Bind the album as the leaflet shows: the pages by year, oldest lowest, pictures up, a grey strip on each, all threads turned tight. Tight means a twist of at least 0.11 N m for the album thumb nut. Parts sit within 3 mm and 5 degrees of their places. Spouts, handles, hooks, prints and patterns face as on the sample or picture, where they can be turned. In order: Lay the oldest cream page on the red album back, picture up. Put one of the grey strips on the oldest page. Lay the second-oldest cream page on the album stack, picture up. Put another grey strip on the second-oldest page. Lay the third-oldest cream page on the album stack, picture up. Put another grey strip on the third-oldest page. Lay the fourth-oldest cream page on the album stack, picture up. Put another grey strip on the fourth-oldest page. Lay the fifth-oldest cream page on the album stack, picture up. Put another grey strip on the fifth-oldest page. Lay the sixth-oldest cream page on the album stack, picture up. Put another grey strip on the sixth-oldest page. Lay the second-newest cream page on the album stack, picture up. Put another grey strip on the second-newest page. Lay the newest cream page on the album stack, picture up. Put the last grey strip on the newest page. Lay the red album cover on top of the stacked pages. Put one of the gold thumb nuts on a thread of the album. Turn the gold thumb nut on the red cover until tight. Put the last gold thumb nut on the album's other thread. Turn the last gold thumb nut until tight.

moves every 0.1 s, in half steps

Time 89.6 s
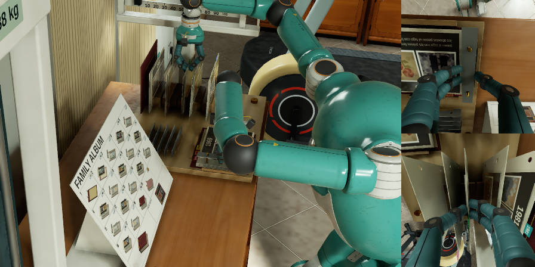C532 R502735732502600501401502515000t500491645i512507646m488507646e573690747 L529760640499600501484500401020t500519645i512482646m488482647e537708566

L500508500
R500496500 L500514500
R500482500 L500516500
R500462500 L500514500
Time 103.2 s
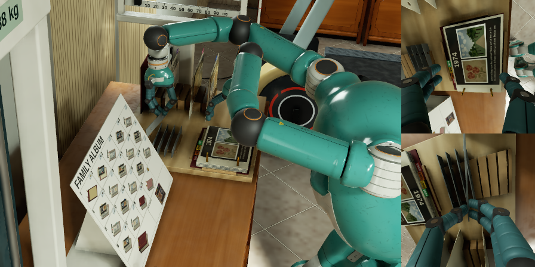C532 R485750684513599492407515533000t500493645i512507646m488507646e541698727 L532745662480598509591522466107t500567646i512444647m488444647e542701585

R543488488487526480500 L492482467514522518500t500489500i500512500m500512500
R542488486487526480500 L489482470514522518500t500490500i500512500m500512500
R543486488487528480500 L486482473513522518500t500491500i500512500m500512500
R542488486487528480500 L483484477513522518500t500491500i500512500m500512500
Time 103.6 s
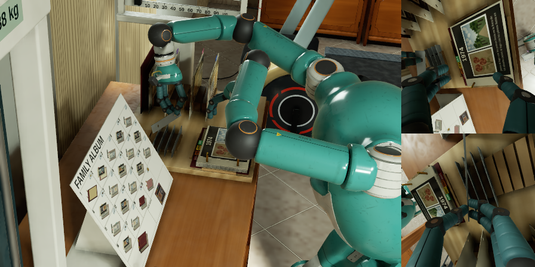C532 R494748681523595480417530546000t500493645i512507646m488507646e544698730 L530741657471593522582536456082t500556646i512456647m488457647e538702571

R543488488487528480500 L478488481514522518500t500491500i500512500m500512500
R543488488487526480500e524490520 L474488485514522518500t500490500i500512500m500512500
R543488488487526480500 L471490489514522518500t500490500i500511500m500511500
R544486485487528480500 L468490492515522519500t500490500i500505500m500505500
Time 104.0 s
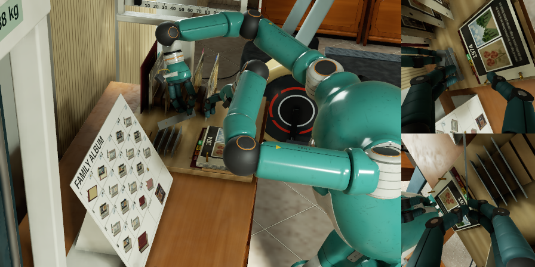C532 R504745677532587463436548560000t500493645i512507646m488507646e549697735 L523738653463584539566554447053t500542646i512472647m488472647e537705560

R543488488487526480500 L465492496515522519500t500489500i500505500m500504500
R541488488487526482500 L464494498514522518500t500488500
R536490488488524483500 L463494501514522518500i500501500m500501500
R531492491490518487500 L461494502513522520500t500495499i500505499m500505499
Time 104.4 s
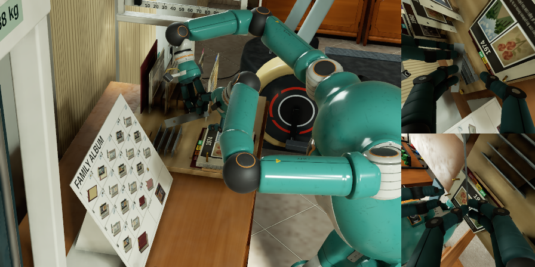C532 R513742674534579449455561565000t500493645i512507646m488507646e557696740 L515737654460574554548568444038t500530646i512475647m488474647e537710550

R522494495493512490500 L463496501513520518500t500496500i500501500m500501500
R514496496497508493500 L470496500511516515500t500494499i500504499m500504499
R507498497498504496500 L478496501509512509500t500487497i500508498m500508498
L485498500507508506500t500499500i500498500m500498500
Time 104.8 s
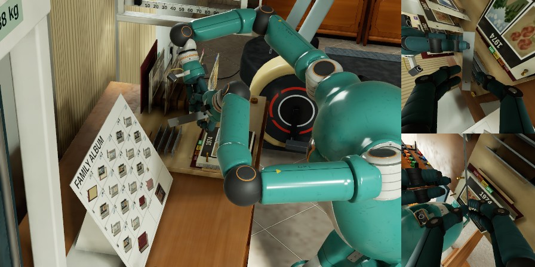C532 R516741673534577446461564566000t500493645i512507646m488507646e560695742 L510736654460565564534576444023t500521644i512481645m488480645e538715545

L491500500503504503500m500496501
hold
hold
hold
L495510509497500499500
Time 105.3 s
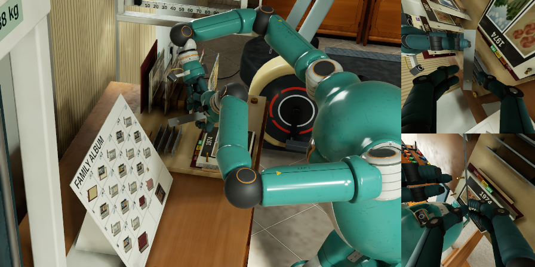C532 R516741673534577446461564566000t500493645i512507646m488507646e560695742 L509736654460564565533577445033t500526645i512475646m488475647e538716544

L491518519497502497500
L487524525
L486524524499500498500
L488520518499500498500
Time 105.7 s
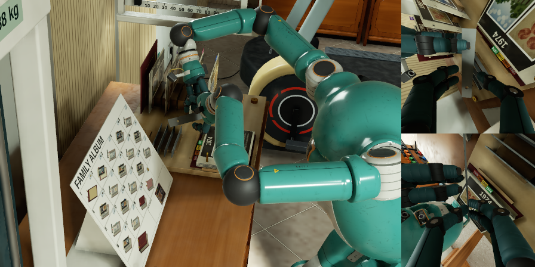C532 R516741673534577446461564566000t500493645i512507646m488507646e560695742 L506740659461566564534575443033t500526645i512475646m488475647e538718549

L493512514
L497508508
hold
L500500500
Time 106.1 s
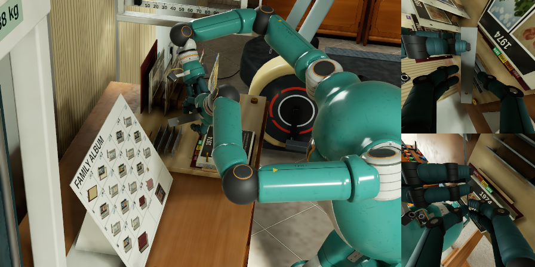C532 R516741673534577446461564566000t500493645i512507646m488507646e560695742 L505742661462567564534575443033t500526645i512475646m488475647e537718551

Lt500496500i500503500m500504500
Lt500495500i500504500m500505500
Lt500495500i500504500m500505500
Lt500495500i500504500m500505500
Lt500496500i500504500m500505500
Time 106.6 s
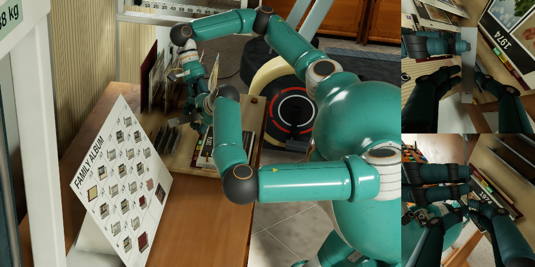C532 R516741673534577446461564566000t500493645i512507646m488507646e560695742 L505742660462566564534575443022t500520646i512480646m488481647e537718551

Li500504500m500501500
Lt500498499i500501500m500502499
Lt500495498i500502499m500504498
Lt500494498i500503499m500505498
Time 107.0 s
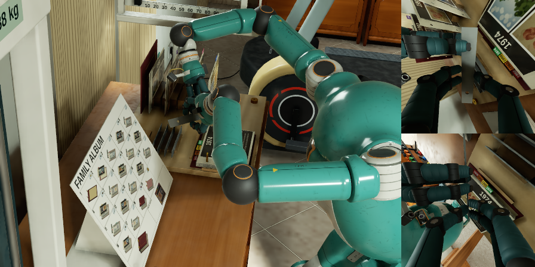C532 R516741673534577446461564566000t500493645i512507646m488507646e560695742 L505742660462566564534575443021t500519645i512480647m488481647e537718551

Li500504499
Lm500505499
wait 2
Rt500511495i500491496m500491496
Rt500499500i500499500m500499500
Rt500499500i500501500m500501500
Rt500498500i500503500m500503500
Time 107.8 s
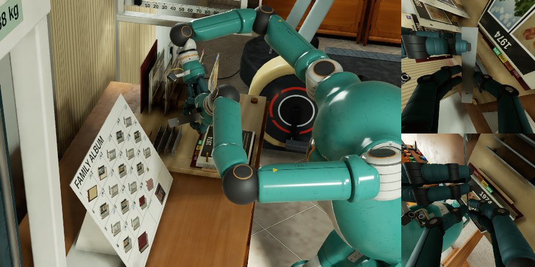C532 R516741673534577446461564566000t500491645i512508647m488507647e560695742 L505742660462566564534575443020t500519645i512481646m488481647e537718551

Rt500497499i500504499m500504499
Rt500495500i500505500m500506500
hold
Rm500503500
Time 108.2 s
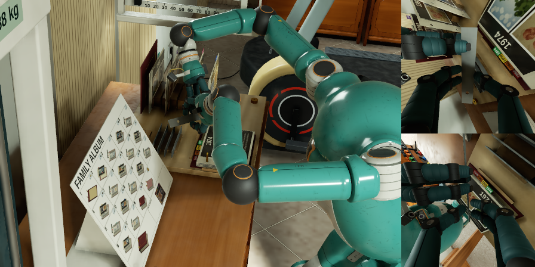C532 R516741673534577446461564566009t500487645i512513646m488513647e560695742 L505742660462566564534575443020t500519645i512481646m488482647e537718551

R496492506m500501500
R488478518t500499500
R480466529503496507500 L502500499497502499500
R472462536509488516500 L508500494493506499500
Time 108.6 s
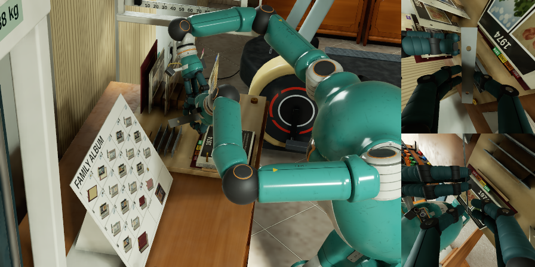C532 R513737676533578447459563566011t500485645i512513647m488514646e560695742 L506742660462567564534574442020t500519645i512481646m488482647e537718551

R466462541514484522500 L515500489486512498500
R464464542516480526500 L522500486480516496500
R463462545519478527500t500502499i500498499m500498499 L528500483476518495500
R463462545519478527500t500509496i500493497m500493497 L531500482472520495500
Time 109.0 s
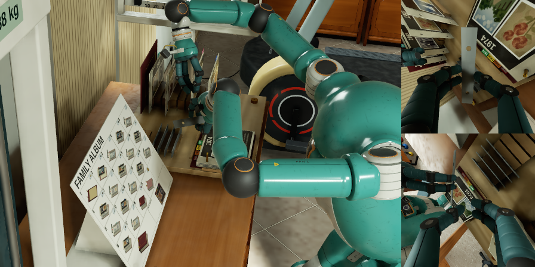C532 R505729686525588461440546565011t500485645i512513646m488514646e557692739 L510742657471576558529565429020t500519645i512481646m488482647e537713551

R464464542519478527500t500504499i500497499m500497499 L532500479472522495500
R465466544519480527500t500509496i500493497m500493497 L532500479472524495500
R466470546517480528500t500514493i500488495m500488495 L530502480472522495500
R467478548519478529500t500498501i500501501m500501501 L529504481471522493500
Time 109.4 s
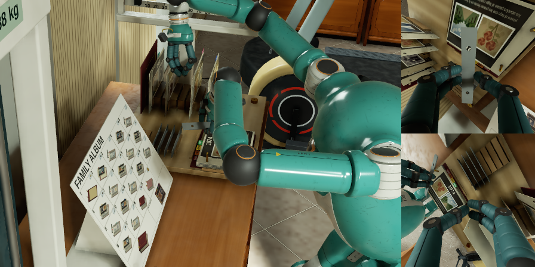C532 R497721696512596476422524558000t500496641i512505643m488506643e555690738 L517743652482588544518547414020t500519645i512481646m488482647e537706554

R467486550519478529500t500501500i500499500m500499500 L526508480471522493500
R468494551519478527500t500491504i500507503m500506503 L525510478472522495500
R469500553519478527500t500493504 L522512477472522495500
R471504552519478527500e524494514 L520514476469522494500
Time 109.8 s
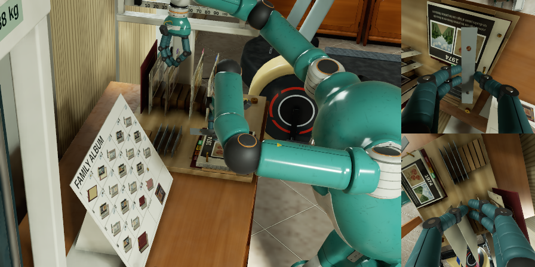C532 R491720707497599488412503547000t500492643i512508645m488508645e557689739 L523745648491595529506529405020t500519645i512481646m488482647e537702559

R471506552519478527500i500502501m500502501e529492516 L518516477472522495500
R472504554519478527500 L521518478472522495500
R471504552519480527500 L517520479474520496500
R471504552519480527500 L512526484479516496500
